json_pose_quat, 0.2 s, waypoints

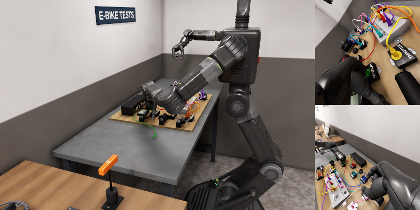R 430 -400 1113, -29 50 -82, 86 50 0, 12, tips 15 28 124, 15 66 125, 6 43 74, -10 40 66, -21 39 59. L 461 40 855, 15 -3 -99, -14 99 -5, 59, tips 39 31 113, 22 -42 62, 8 -43 65, -10 -37 59, -21 -38 54. Base. Camera -79 1299 1421, 35 -87 -35, -93 -37 -2
{"right": {"position": [0.430, -0.400, 1.113], "rotation": [0.260, -0.474, -0.827, -0.152], "gripper": 0.012, "thumb": [0.015, 0.028, 0.124], "index": [0.015, 0.066, 0.125], "middle": [0.006, 0.043, 0.074], "ring": [-0.010, 0.040, 0.066], "little": [-0.021, 0.039, 0.059]}, "left": {"position": [0.461, 0.040, 0.855], "rotation": [0.074, -0.071, 0.995, -0.021], "gripper": 0.059, "thumb": [0.039, 0.031, 0.113], "index": [0.022, -0.042, 0.062], "middle": [0.008, -0.043, 0.065], "ring": [-0.010, -0.037, 0.059], "little": [-0.021, -0.038, 0.054]}, "base": [0.000, 0.000, 0.000]}

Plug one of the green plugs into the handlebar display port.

{"right": {"position": [0.429, -0.400, 1.113], "thumb": [0.015, 0.027, 0.124], "index": [0.015, 0.067, 0.125], "little": [-0.021, 0.040, 0.059]}, "left": {"position": [0.461, 0.041, 0.857], "rotation": [0.074, -0.070, 0.995, -0.021], "gripper": 0.058, "thumb": [0.040, 0.031, 0.112], "index": [0.023, -0.041, 0.061], "middle": [0.008, -0.043, 0.064], "ring": [-0.010, -0.038, 0.059], "little": [-0.021, -0.038, 0.055]}}
